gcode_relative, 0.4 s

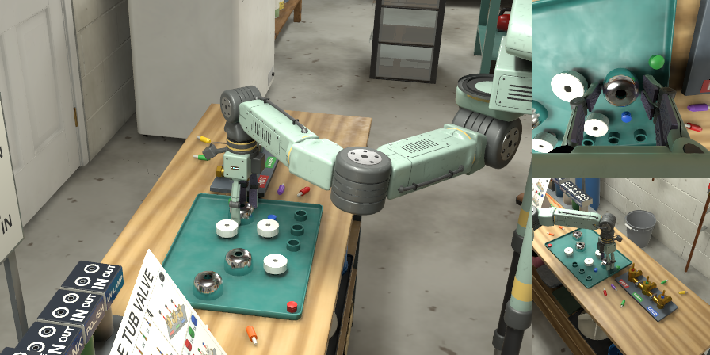R 704 101 30, 0 0 -100, 1 -100 0, 67. Camera 205 1430 869, 28 -84 -47, -95 -32 1

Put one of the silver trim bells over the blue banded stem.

G91 G1 X0.0 Y0.0 Z0.0 A0.0 B0.0 C0.0 S47.6
